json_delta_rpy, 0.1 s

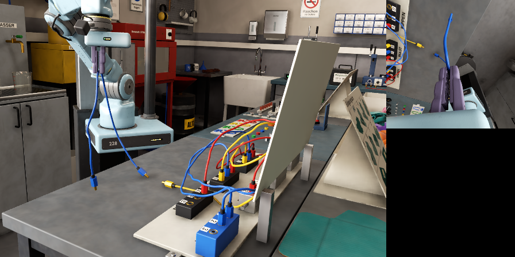R 633 -185 320, 10 -3 -99, -32 -95 0, 3. Camera 1506 -349 393, -87 43 -24, 43 90 4

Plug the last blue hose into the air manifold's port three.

{"arm": {"grip": 0.01}}
